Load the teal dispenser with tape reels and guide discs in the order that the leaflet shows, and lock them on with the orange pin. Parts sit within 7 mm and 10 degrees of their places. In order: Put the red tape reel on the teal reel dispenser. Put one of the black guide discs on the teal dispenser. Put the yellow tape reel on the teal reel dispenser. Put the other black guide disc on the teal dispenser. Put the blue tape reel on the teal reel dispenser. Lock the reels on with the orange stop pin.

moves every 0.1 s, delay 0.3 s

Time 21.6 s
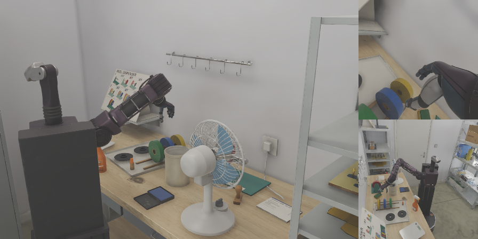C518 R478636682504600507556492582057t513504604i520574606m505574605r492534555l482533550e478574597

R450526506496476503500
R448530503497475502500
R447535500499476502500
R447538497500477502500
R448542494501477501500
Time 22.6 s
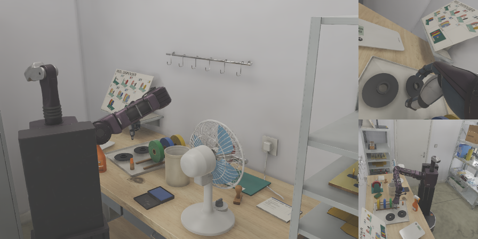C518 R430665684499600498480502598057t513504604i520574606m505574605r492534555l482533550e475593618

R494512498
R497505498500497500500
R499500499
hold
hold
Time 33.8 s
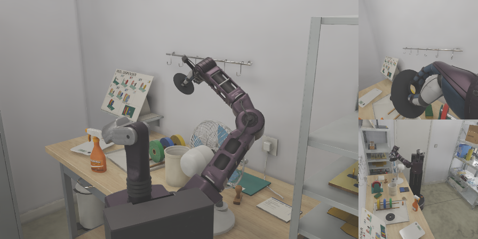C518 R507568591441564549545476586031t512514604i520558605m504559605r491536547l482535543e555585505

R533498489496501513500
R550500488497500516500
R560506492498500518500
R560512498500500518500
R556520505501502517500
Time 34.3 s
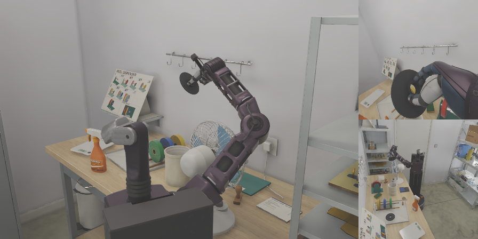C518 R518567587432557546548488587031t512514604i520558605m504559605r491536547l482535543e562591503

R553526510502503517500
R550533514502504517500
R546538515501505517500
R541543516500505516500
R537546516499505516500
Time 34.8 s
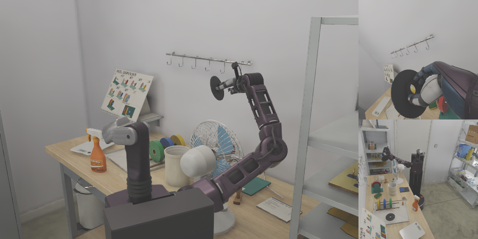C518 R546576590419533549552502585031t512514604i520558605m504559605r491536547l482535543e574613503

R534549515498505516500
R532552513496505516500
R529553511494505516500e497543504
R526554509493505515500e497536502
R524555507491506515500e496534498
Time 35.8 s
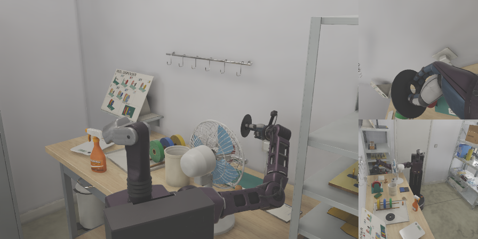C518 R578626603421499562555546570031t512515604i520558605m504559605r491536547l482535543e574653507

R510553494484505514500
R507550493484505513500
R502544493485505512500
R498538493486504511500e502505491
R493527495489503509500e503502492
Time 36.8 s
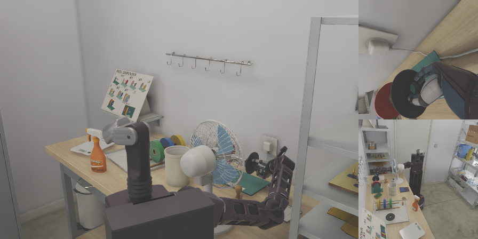C518 R583666599431500573537586535031t512514604i520558605m506559605r491536547l482535543e573665501

hold
R494498505
R491498509499501499500
R490498511
R491498509
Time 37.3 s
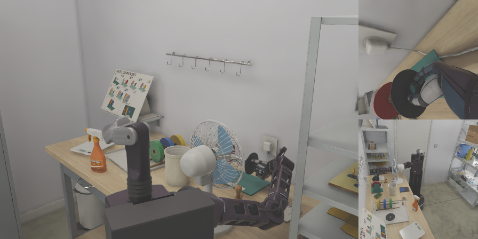C518 R583666600431500572537586535031t513514604i520558605m506559605r491536547l482535543e573665501

R490499508
R489499510499500501500
R485500514498500502500
R482499518498500503500
R480499520498500503500
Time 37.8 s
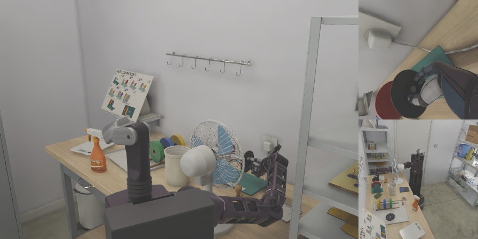C518 R578665605432501573537587533031t513514604i520558605m506558605r491536547l482535543e573663504

R481499519497500503500
R483499517497500502500
R485499514498500502500
R490499508
R495499503
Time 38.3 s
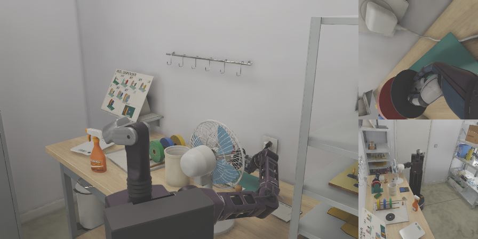C518 R569665614431501573533590529031t513514604i520558605m506559605r491536547l482535543e570658512

hold
hold
hold
hold
hold
R500500498
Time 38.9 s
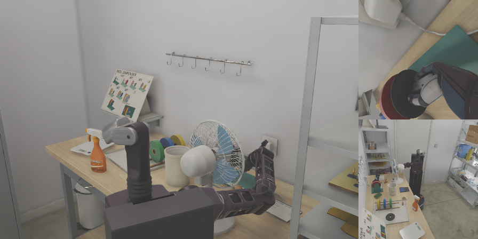C518 R567665617431501573532590529031t513514604i520558605m506559605r491536547l482535543e569658514

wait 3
R498499500t501510499i499495499m500495499
Rt500503500i500498500m500498500
R497499500t500499500i500501500m500501500
R497500500t500497500i500503500m500503500
R497500501t500495500i500505500m500505500
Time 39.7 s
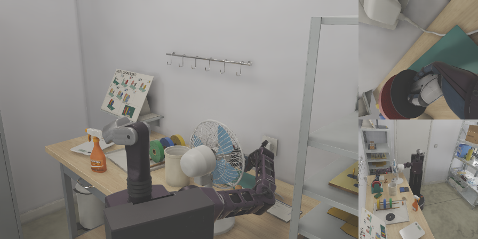C518 R567666617431501573532590529032t513514604i520558605m506559605r491536547l482535543e569658514

Rt500491500i500513500m500512500r500499503l500500501
R498499499500503500500t500496500i500510500l500498505
R498500498501506501500t500499500m500507500r500498506l500499503
R497500497502510502500m500501500r500499503
R496500496504513503500l501499502
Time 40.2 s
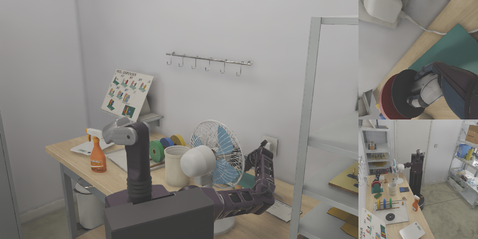C518 R567666617432501573532590529048t513507604i520567606m506567606r491535548l482535543e569658514

R496500495504516504500r500500502l501499503
R496501495504517505500i500499500
R495500496505517505500e500515488
R494500497505517504500r500500502l500500501
R493500500503513503500
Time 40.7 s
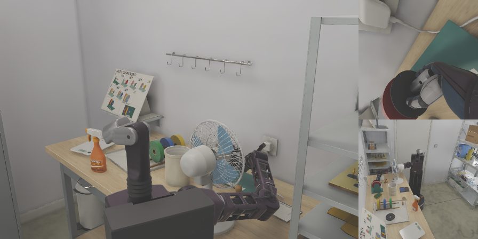C518 R566666616448495585533591526051t513508604i520571606m506570606r491534553l482533548e572662506

R491499505502509502500
R488499510
R486500513
R486500514
R487499512
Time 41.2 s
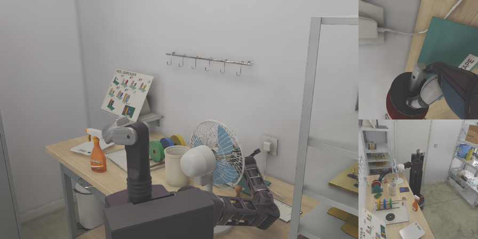C518 R564666617469487594534591524050t513508604i520570606m506570606r491534555l482533550e570667506

R492499507
hold
hold
hold
hold
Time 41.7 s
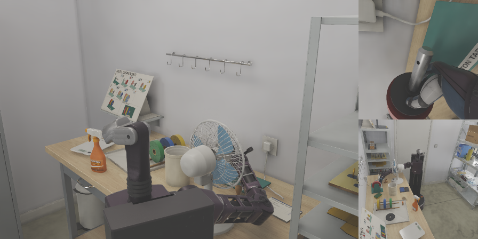C518 R559666622469487594534591524050t513508604i520570606m506570606r491534555l482533550e567666511

R502500496
R507500491
R515499483
R520499477500498500500
R524499475498492499500
R525498476496485497500
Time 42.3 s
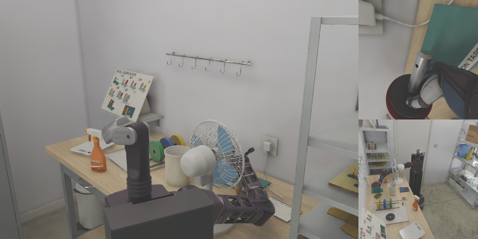C518 R562666620469487594534591523050t513508604i520570606m506570606r491534555l482533550e569666508

R525497479495481496500
R524497480495480497500
R523497480495480497500
R522494481496481496500
R517485487503484495500
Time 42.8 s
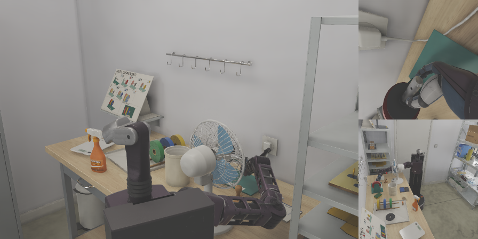C518 R574666608448495585532591525050t513508604i520570606m506570606r491534555l482533550e575662500

R511473495510487496500
R502461503515490496500
R494453509517491496500
R486448510517492495500
R482445508516492495500
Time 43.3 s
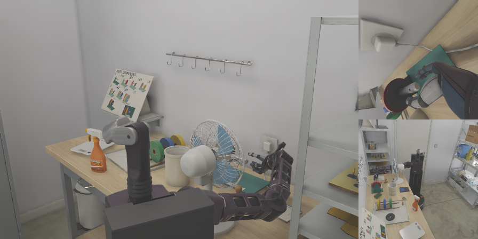C518 R581656603427492568529587540050t513508604i520570606m506570606r491534555l482533550e575656504

R479444505513492493500
R477444502511492492500
R474444499509492491500
R473446496507492491500
R472446493505493489500
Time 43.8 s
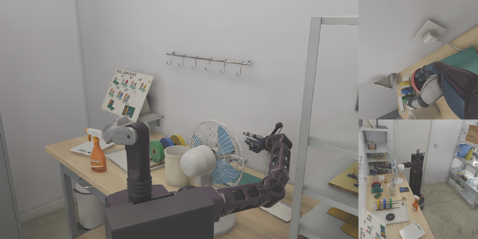C518 R572629607417485554529571564050t513508604i520570606m506570606r491534555l482533550e575644509

R470448490503494488500
R466449488502494488500
R466451486501495488500
R465452482500495487500
R465453479499496486500
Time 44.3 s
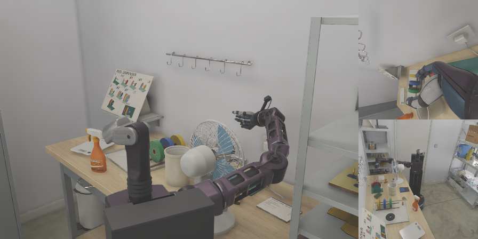C518 R558604603410497543533559573050t513508604i520570606m506570606r491534555l482533550e575619505

R464456476498498486500
R463457474497499486500
R462460470496501487500
R462463467496503487500
R463467462496507487500
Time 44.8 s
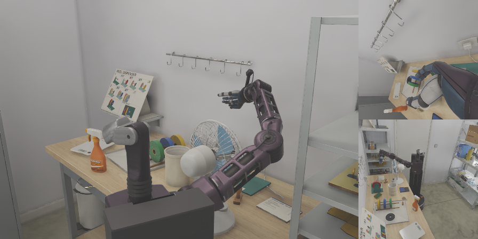C518 R542582592410518538542552574050t513508604i520570606m506570606r491534555l482533550e569598500

R466473461497510488500
R474482466499510490500
R484490477501508493500
R494497489501504496500
hold
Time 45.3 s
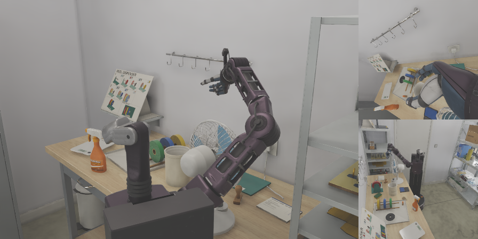C518 R526568575421538547561545565050t513508604i520570606m506570606r491534555l482533550e560581485

hold
hold
R497499500
R498497500
R498490500e501492502
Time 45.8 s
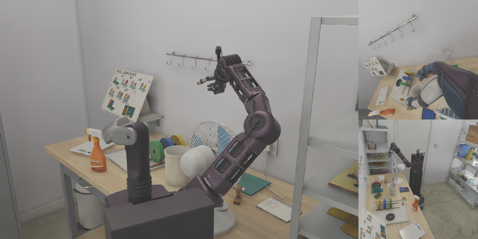C518 R525568573424541551565542563050t513508604i520570606m506570606r491534555l482533550e559580482

R499482500e502484502
R498477500e501478501
R499478499e501478501
R499482500e501482500
R499491500e502490500
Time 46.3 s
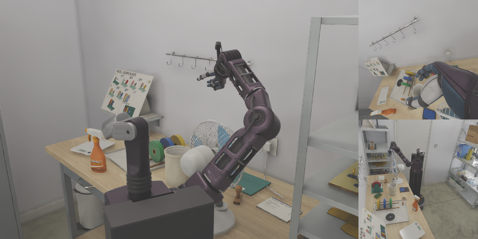C518 R525562573424540550565542564050t513508604i520570606m506570606r491534555l482533550e559574483

Re501498501
hold
hold
hold
hold
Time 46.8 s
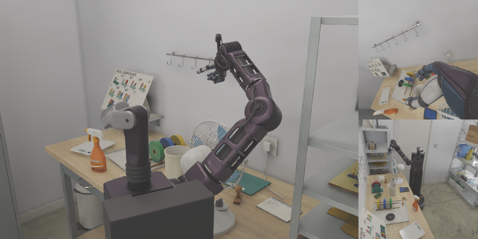C518 R525557573424541550565542563050t513508604i520570606m506570606r491534555l482533550e559570483

B502501500
B507503500
B515505500
B524508500
B533511500
B540514501
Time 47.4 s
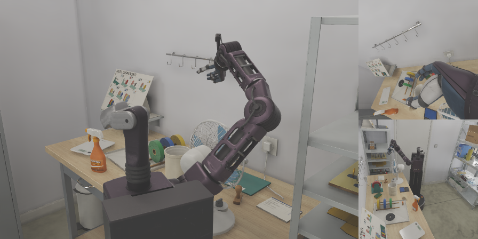C518 R523557574424540551564542564050t513508604i520570606m506570606r491534555l482533550e557570485

B546516501
B552519501
B557521500
B561522500
B565522501
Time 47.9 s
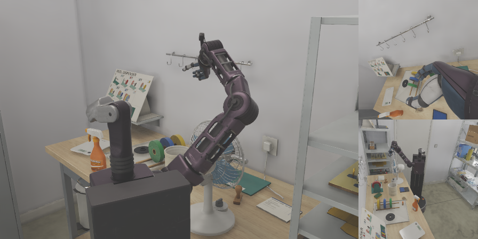C518 R507557591424540550564542564050t513508604i520570606m506570606r491534555l482533550e541570502

B567523501
B568524501
B569525500
B568524500
B566523501
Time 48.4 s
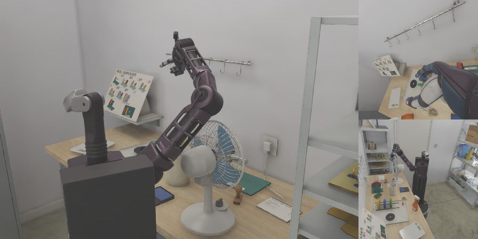C518 R482557618424541550564542564050t513508604i520570606m506570606r491534555l482533550e517570528

B563522501
B560521501
B555519500
B550518500
B543515500
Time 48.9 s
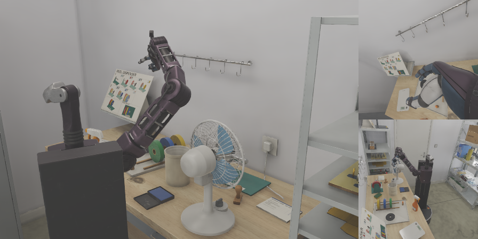C518 R457557645423541550564542564050t513508604i520570606m506570606r491534555l482533550e492570555

B535512501
B527510501
B520507500
B512504500
hold
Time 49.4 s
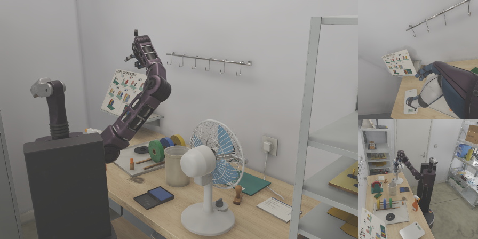C518 R441557662423541550564542564050t513508604i520570606m506570606r491534555l482533550e477570571

hold
hold
hold
hold
hold
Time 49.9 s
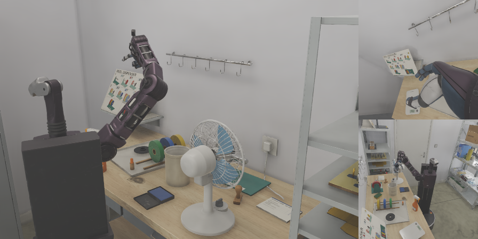C518 R440557663423540550564542564050t513508604i520570606m506570606r491534555l482533550e475570574

hold
hold
R505510503500499498500
R512521508500499495500
R521534513501499494500
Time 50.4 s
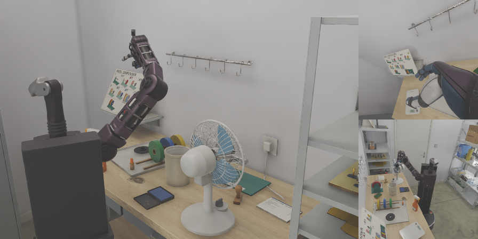C518 R439557663423541550564542564050t513508604i520570606m506570606r491534555l482533550e475570574

R525541515501500493500
R526545515500501493500
R525546515499502492500
R525546515498503491500
R525546515497503490500
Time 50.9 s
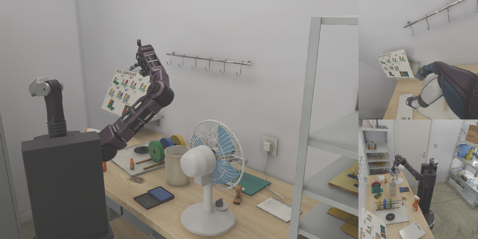C518 R450573669427547550567536565050t513508604i520570606m506570606r491534555l482533550e482578575

R526546514496504489500
R526546513495505489500
R526546512495505489500
R526546511494505488500
R527546510493505488500
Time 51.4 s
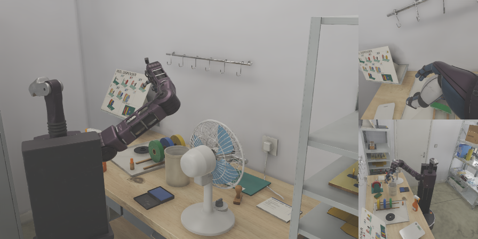C518 R463597677439561551576527560050t513508604i520570606m506570606r491534555l482533550e487586577

R528546509493505487500
R528546507493504488500e499503510
R529546505493503488500
R531544503493501488500
R532544501494499489500
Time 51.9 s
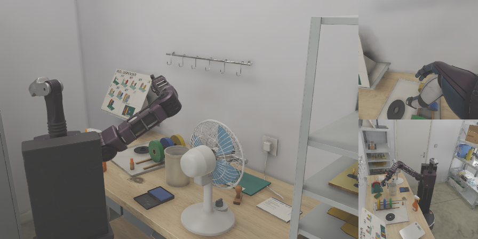C518 R478620682456576547584516551050t513508604i520570606m506570606r491534555l482533550e488588582

R532545500495497490500
R531544499496496491500
R529544499497495491500
R525543499498494492500
R515535501499495494500
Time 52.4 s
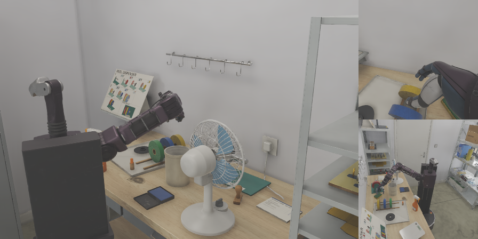C518 R494643683470587539585506553050t513508604i520570606m506570606r491534555l482533550e490595585

R507525502499497496500
R501513502
hold
hold
hold
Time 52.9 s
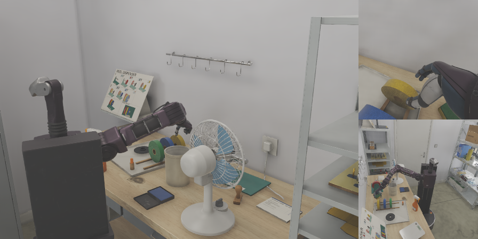C518 R502658683475590535581500558050t513508604i520570606m506570606r491534555l482533550e492601588

hold
hold
R498499500
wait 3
R497506502501499500500t500505500i500496500m500495500
R495512504
R494515505500499500500t500505500i500496500m500495500
R494514505t500504500i500494500m500494500
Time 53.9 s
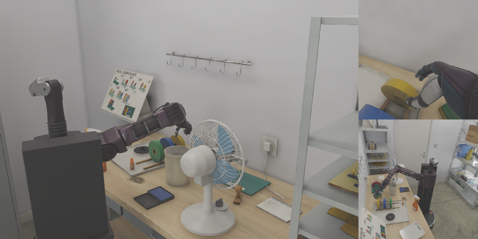C518 R501659684475590535581500558049t513508604i520570606m506570606r491534555l482533550e492602589

R495512504t500504500m500494500
R496510503t500504500i500494500m500494500
R497505502t500504500i500493500m500494500
R498502501t500504500i500493500m500494500
Rt500504500i500493500m500494500
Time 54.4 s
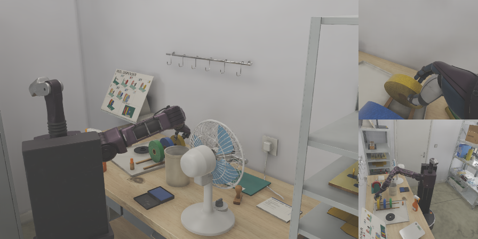C518 R499666686474590535581500559033t513515604i520562606m506560606r491534555l482533550e492606592

Rt500504500i500493500m500494500
Rt500505500i500493500m500494500
Rt500504499i499497499m500498499
Rt500511498i499495498m499496498r500500499l500500499
Rt501519495i498493497m499493496r500500497l501500498
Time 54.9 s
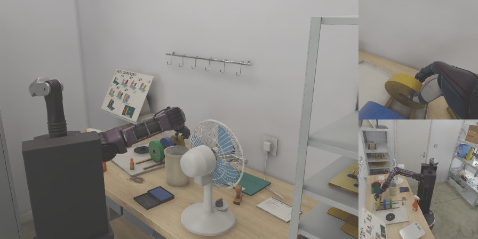C518 R499666686474590535581500559022t513518605i521553606m506553606r491534555l482533550e492607592

Rt502520495i498491497m499492496
Rt502520494i498489497m500490496l501501498
Rr500500498l501500498
R499493499r500500498
R499483499i499489496r500500498l500500498
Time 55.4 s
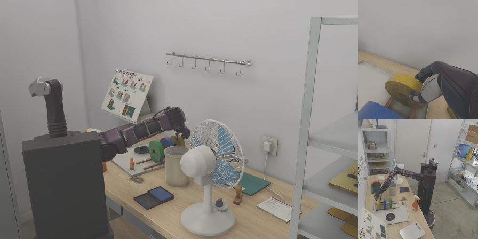C518 R499666687474590535581500559020t513520605i520553606m505553605r492534553l482533548e492607592

R503471495501502501500
R508462486502506505500r500500498l500500498
R517459475503509508500
R525462466504510511500
R531467460503510513500r500501498l500501499
